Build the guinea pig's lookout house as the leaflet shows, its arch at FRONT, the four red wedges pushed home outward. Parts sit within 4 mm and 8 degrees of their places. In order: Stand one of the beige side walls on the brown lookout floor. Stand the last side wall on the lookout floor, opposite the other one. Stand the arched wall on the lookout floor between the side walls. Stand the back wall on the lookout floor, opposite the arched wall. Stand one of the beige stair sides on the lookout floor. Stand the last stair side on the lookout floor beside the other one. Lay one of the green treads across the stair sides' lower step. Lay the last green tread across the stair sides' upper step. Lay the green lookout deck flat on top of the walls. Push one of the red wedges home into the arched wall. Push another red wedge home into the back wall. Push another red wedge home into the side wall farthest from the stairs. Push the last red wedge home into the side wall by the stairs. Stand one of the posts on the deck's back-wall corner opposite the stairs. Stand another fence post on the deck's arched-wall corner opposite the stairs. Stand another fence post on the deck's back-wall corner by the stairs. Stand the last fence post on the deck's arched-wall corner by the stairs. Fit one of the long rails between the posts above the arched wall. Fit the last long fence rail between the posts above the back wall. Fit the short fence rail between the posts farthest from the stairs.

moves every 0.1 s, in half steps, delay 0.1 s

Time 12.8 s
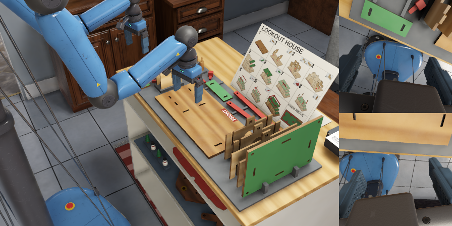C540 R508715529500600500570500429094e442682492 L456715614500600500570500429094e387672578

hold
B499496500
B497487500
B494478500
B493476500
B495482500
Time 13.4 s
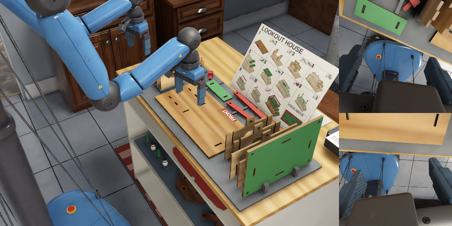C540 R511715524500600499570500429094e445682487 L459716609500600499570499429094e390672574

hold
hold
hold
hold
hold
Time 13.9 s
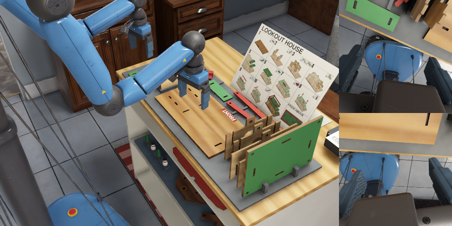C540 R512715521500600500570500429094e447682483 L461715606500600500570500429094e392672569

hold
hold
hold
L498500503
hold
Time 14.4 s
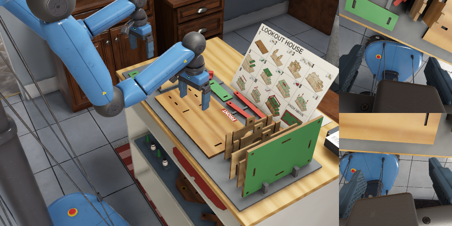C540 R513715520500600500570500429094e447682483 L462715604500600500570500429094e392672570

R501498503500500500477
R517500492500502500500
R537502482500506500460
R561502474500510500460
R581502471500512500460
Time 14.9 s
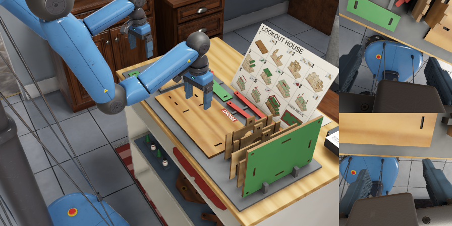C540 R518716518500600500568500427070e449681484 L461715605500600500570500429094e392672570

R590504467500514500463
R593504467500514500500
R593502467499514497500
R593502467499516497500
R590502465500518500500
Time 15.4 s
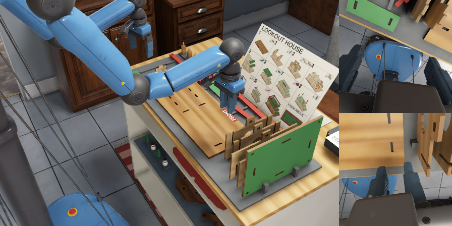C540 R542717510500600500559500419026e467674485 L462715606500600500570500429094e392672570

R580500468500516500500
R558500479
R535500488499502497500
R515500496
R503498499
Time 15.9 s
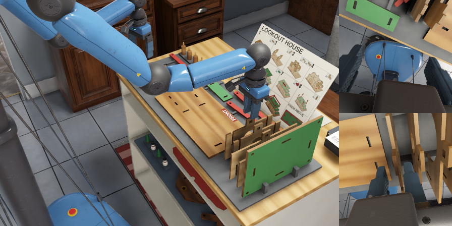C540 R560717503499600500550500413026e483664485 L462715605500600500570500429094e392672570

hold
hold
hold
hold
hold
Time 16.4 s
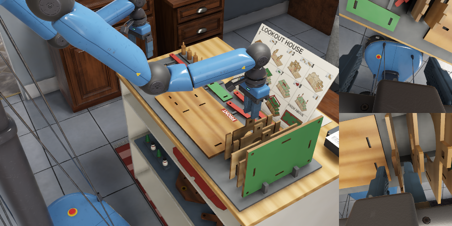C540 R561717503500600500550500413026e483664485 L461715605500600500570500429094e392672570

R501500498
hold
hold
R497512501
R497528501
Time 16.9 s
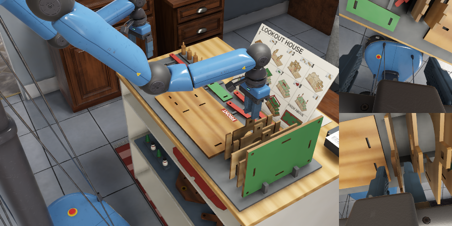C540 R561717503500600500550500413026e483664485 L462715605500600500570500429094e392672570

R497546501
R500560500
R500562500
R500554500
R500542500
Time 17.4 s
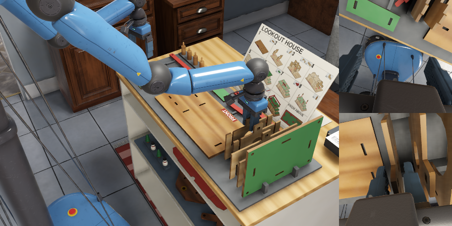C540 R561731503500600500550500413026e483664485 L462715605500600500570500429094e392672570

R498528499
R498512499
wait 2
R500500500500500500474
R500500500
hold
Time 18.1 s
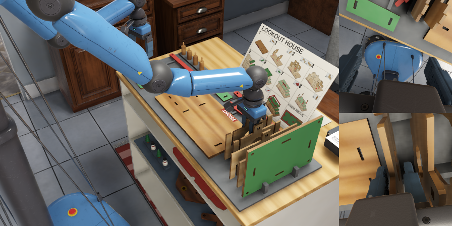C540 R561738503500600500550500413026e484663485 L461715605500600500570500429094e392672570

hold
hold
hold
hold
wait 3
R500484500
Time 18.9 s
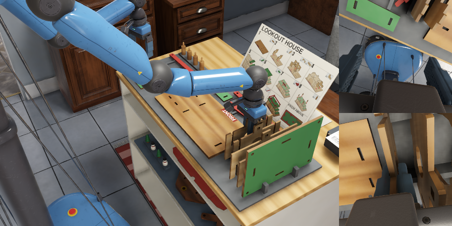C540 R561738503500600500550500413010e484663485 L462715605500600500570500429094e392672570

R500466500
R498452499
R497442501
R498428503
R493422510
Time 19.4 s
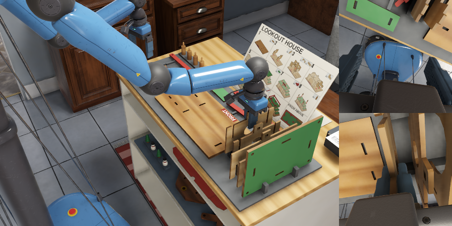C540 R561728503500600500550500413010e483664485 L462715605500600500570500429094e392672570

R472446537502500501500
R449478567503500502500
R439500582503500502500
R438510583503500502500
R436516582505500503500
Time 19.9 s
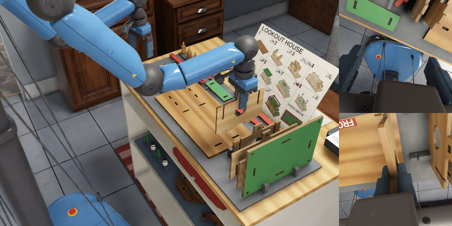C540 R553716513500600502550502413010e476668489 L462715605500600500570500429094e392672570

R436516582505500503500
R438514583505500503500
R438514583505500503500
R438514583507500505500
R437514585508500506500
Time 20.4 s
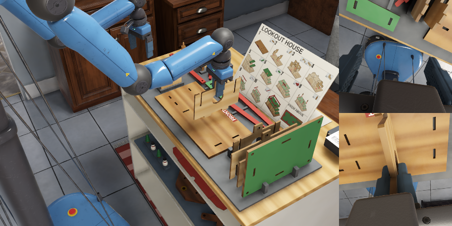C540 R534721539497600505550506413010e467672496 L462715605500600500570500429094e392672570

R438514583
R441516578
R455530559
R471544536
R486542517
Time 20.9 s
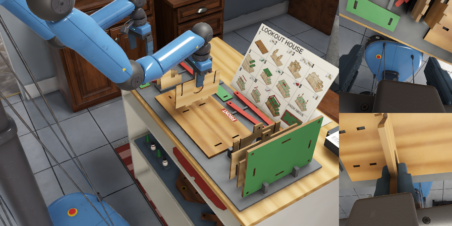C540 R518727560494599508549510414010e461672502 L461715605500600500570500429094e392672570

R497530505
R501514498
R501502498
hold
hold
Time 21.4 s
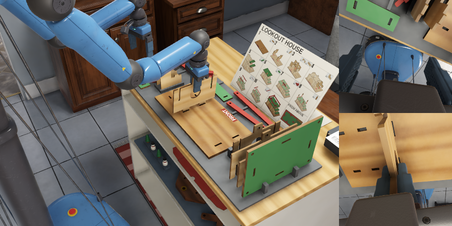C540 R516734563494599509549511414010e461672503 L462715605500600500570500429094e392672570

hold
R500506500
R501512498
R503510495
R505504493
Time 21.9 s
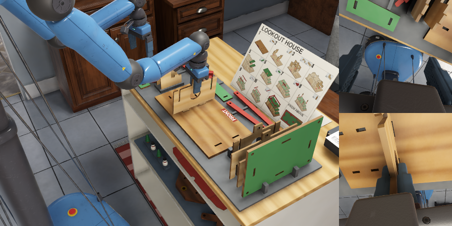C540 R516736563494599509550511414010e461672503 L461715605500600500570500429094e392672570

R501506498493500495500
R496506509488500492500
R494510513487500491500
R493512510487500494500
R497506505
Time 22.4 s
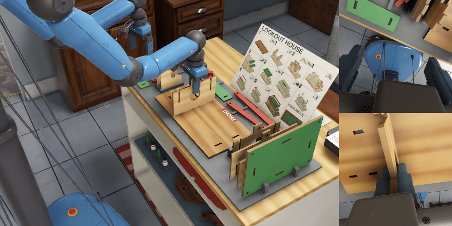C540 R515738564499600501550502413010e460671506 L462715606500600500570500429094e392672570

R499500502
hold
hold
R498500499500500500511
hold
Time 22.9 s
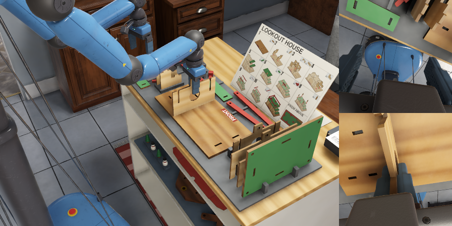C540 R515738564500600500550500413010e460671507 L462715605500600500570500429094e392672570

hold
R500500500
hold
hold
R500484500
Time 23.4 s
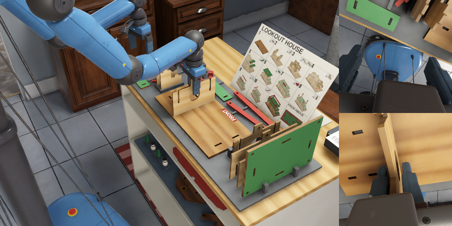C540 R515738564500600500550500413021e460671507 L461715605500600500570500429094e392672570

R500464500
R499440502
R498422499
R499412497
R506414492500500500503
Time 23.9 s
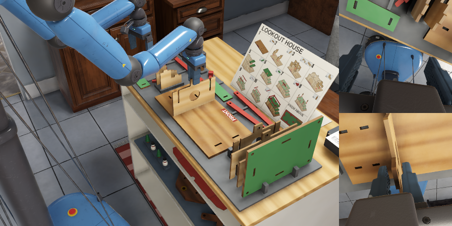C540 R515723564500600500550500413021e460671506 L462715605500600500570500429094e392672570

R528444463501500498500
R549478432502500497505
R561496415502500494500
R563502412503500492500
R561504411505500493500
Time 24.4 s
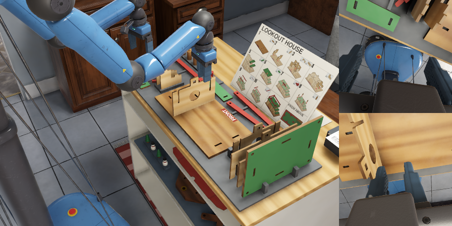C540 R524713552503600502550500413026e462672501 L461715606500600500570500429094e392672570

R560506413502500494500
R562504414502500494500
R563504415503500492500
R562504414503500492500
R562504414503500492500
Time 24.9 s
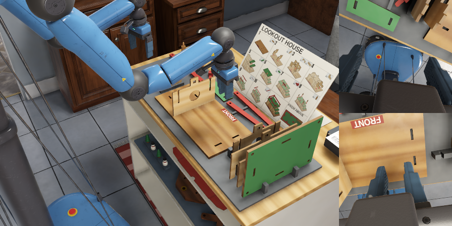C540 R542715527509599506550500414026e466674491 L461715605500600500570500429094e392672570

R562504414503500492500
R562504414503500492500
R559502417505500493500
R556502422505502493500
R541502441502502494500
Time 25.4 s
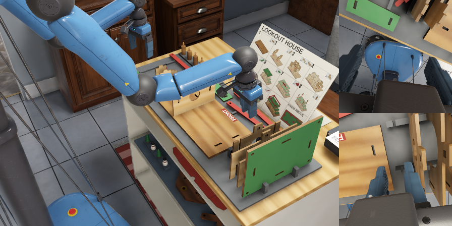C540 R559716503515598510550501414026e473671482 L462715605500600500570500429094e392672570

R526500462
R512500482
hold
hold
hold
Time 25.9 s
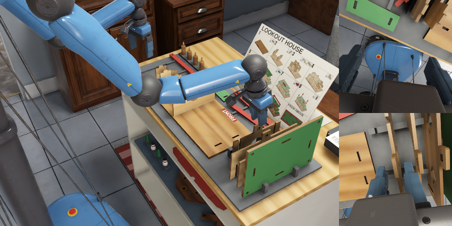C540 R566717494518598510550500413026e477670478 L462715605500600500570500429094e392672570

hold
hold
R500512500
R500528500
R499548502
R499562502
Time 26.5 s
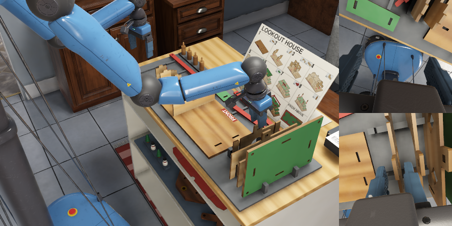C540 R566720494518598510550500413026e476670478 L462715605500600500570500429094e392672570

R498562499
R498556499
R498542499
R500526500
R500512500
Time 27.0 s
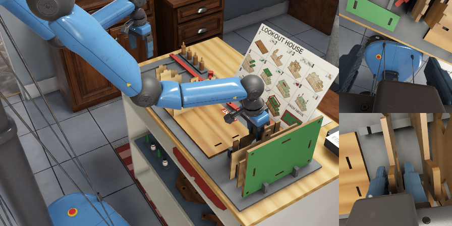C540 R566735494518598510550500413026e476670478 L462715605500600500570500429094e392672570

hold
hold
R498498499500498500474
hold
R500500500
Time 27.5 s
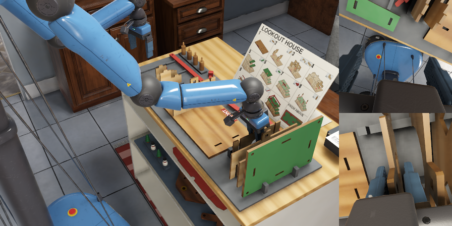C540 R566737494518598510551500414026e476670478 L462715605500600500570500429094e392672570

hold
hold
hold
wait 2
R500486500
R500470500
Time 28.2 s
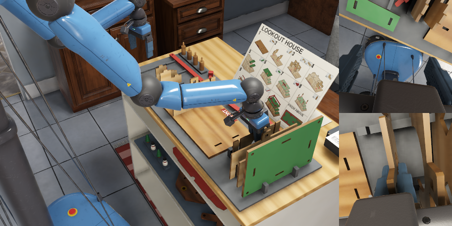C540 R566737494518598510550500414010e476670478 L462715605500600500570500429094e392672570

R500456500
R498444499
R498434499
R495430504
R473446525503500502500
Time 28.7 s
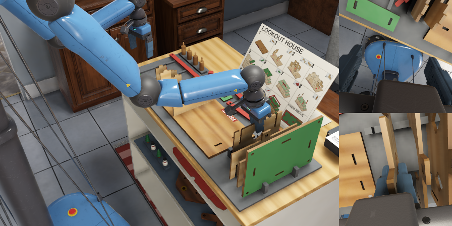C540 R566724494518598510550500414010e476670478 L462715605500600500570500429094e392672570

R448470547507500505500
R433494558508500506500
R430514563510500507500
R436532558508500506500
R447544546507500505500
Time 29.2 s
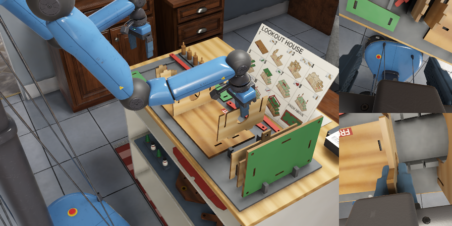C540 R552718506515598516550507414010e467675480 L462715605500600500570500429094e392672570

R469554525505500503500
R490558508
R499546502
R500530500
R500514500
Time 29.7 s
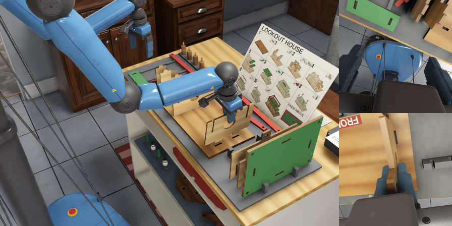C540 R545732513512597519550511414010e460678481 L462715605500600500570500429094e392672570

hold
hold
hold
R498498499
R500502500
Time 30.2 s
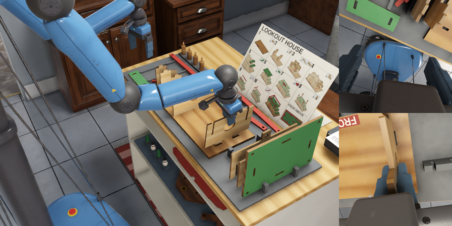C540 R545734513512597519550511414010e460678481 L461715605500600500570500429094e392672570

R500510500
R501510498
R503504492
R503506495497500498500
R497506505490500493500
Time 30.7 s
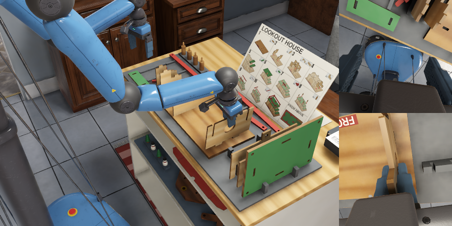C540 R545735512512597520550511414010e460678481 L461715605500600500570500429094e392672570

R495508511487500491500
R493512510488500492500
R494510508492500494500
hold
hold
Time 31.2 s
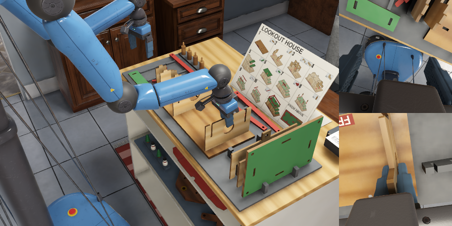C540 R544738515518598511550500414010e457679482 L462715605500600500570500429094e392672570

hold
R500502500500500500511
hold
hold
hold
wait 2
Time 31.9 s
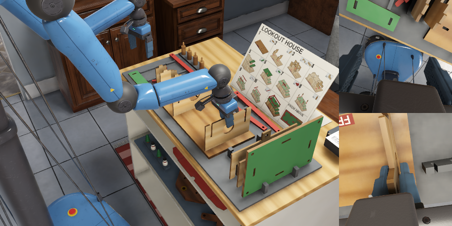C540 R544738515518598510550500414021e457679483 L461715605500600500570500429094e392672570

hold
hold
hold
hold
hold
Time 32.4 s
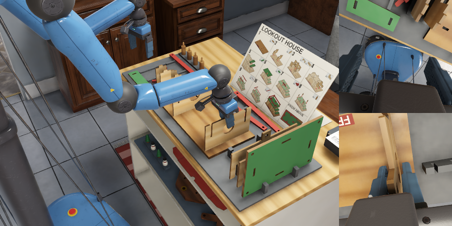C540 R544738515518598510550500414021e457679483 L461715605500600500570500429094e392672570

hold
R498482499
R498462499
R500438500
R500420500
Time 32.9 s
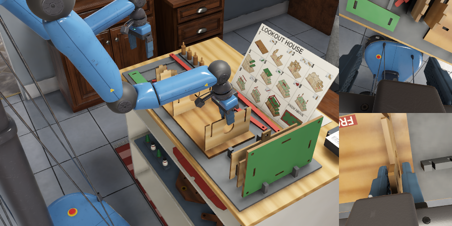C540 R543732515518598510550500414021e457679482 L462715605500600500570500429094e392672570

R501410498
R508414491500500500503
R534448465
R559486436499500502505
R573506422
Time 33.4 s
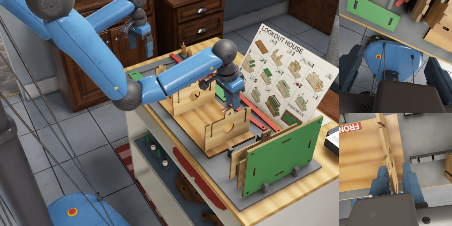C540 R547713511519598511550500413022e462677483 L461715606500600500570500429094e392672570

R576510418
R570510422
R566510429
R549506446
R531504465
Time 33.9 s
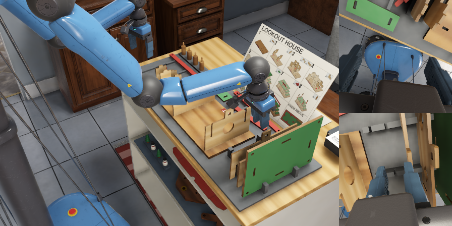C540 R568716488518598510550500414026e477669477 L462715605500600500570500429094e392672570

R514502483
hold
hold
hold
hold
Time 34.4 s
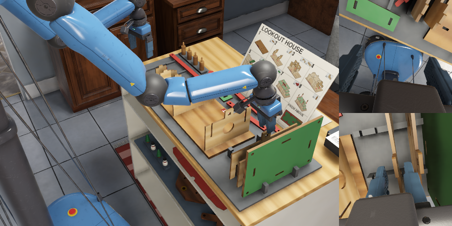C540 R571716485518598510550500414026e481667475 L461715605500600500570500429094e392672570

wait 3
R497510501
R497524501
R500542500
R500554500
R500554500
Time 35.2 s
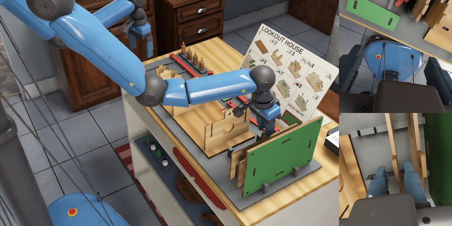C540 R571722485518598510550500414026e480667475 L461715605500600500570500429094e392672570

R500548500
R500536500
R498524499
R498510499
R500502500
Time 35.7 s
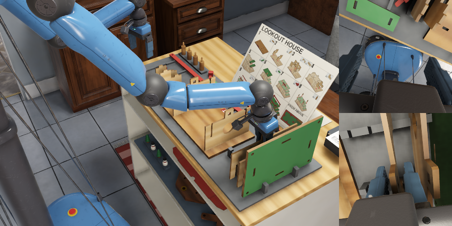C540 R571734485518598510550500414026e481667475 L462715605500600500570500429094e392672570

hold
R500500500500500500474
hold
hold
hold
hold
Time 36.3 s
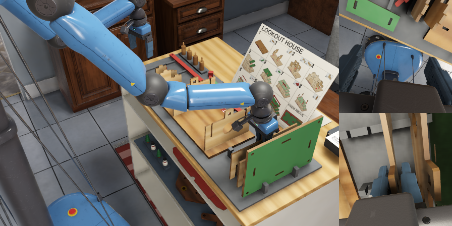C540 R571735485518598510550500414012e481667475 L462715605500600500570500429094e392672570

hold
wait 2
R499484502
R500466500
R500450500
R499438502500498500500
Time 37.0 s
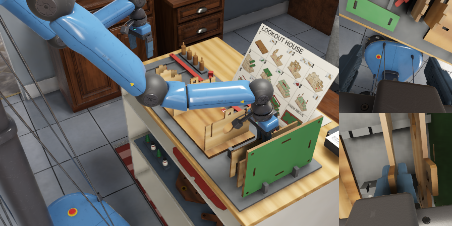C540 R571731485518598510550500414010e481667475 L462715605500600500570500429094e392672570

R498436518501488498500
R497442532501476498500
R498452542499468497500
R499458548501466496500
R498462549501466496500
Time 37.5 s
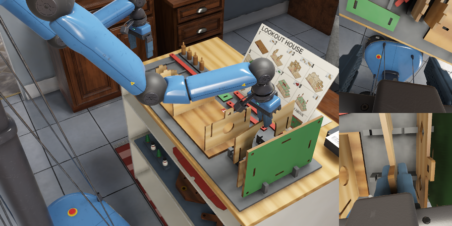C540 R570715491518598513564499423010e481667477 L461715605500600500570500429094e392672570

R497464547499464497500
R497462547498464496500
R494462547499464494500
R493466549499464497500
R492468548501466498500
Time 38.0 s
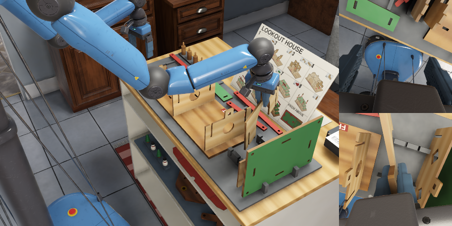C540 R569705505516597518586495449010e483665481 L462715605500600500570500429094e392672570

R488470550501464498500
R485474550499464497500
R480476550498466499500
R478480550499466502500
R474484552499464502500
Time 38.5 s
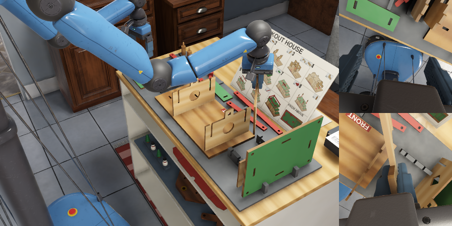C540 R566698519511597522598493481010e485662487 L462715605500600500570500429094e392672570

R470488550499464502500
R467492552499464502500
R464494553498464503500
R462498552498466503500
R459498552498466503500
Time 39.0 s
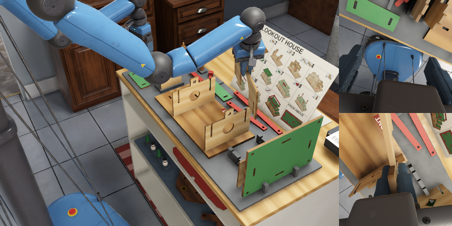C540 R557695534501597523598495517010e485660494 L462715605500600500570500429094e392672570

R459498552498466503500
R460502550497466505500
R468522539498472503500
R477538526499482502500
R488538514499492502500
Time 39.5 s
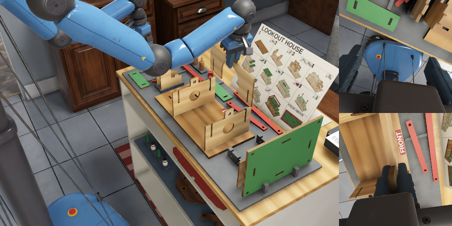C540 R547697547491598519588499547010e483659501 L461715605500600500570500429094e392672570

R496530502500498500500
R498516499
hold
hold
hold
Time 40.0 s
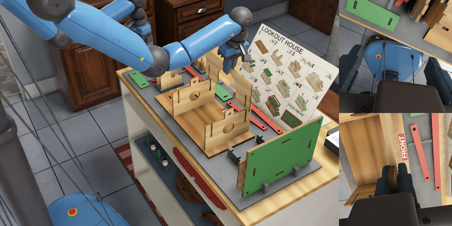C540 R545704549490598518587500550010e482660501 L462715605500600500570500429094e392672570

R500498500
hold
R503498499
hold
hold
R498498499
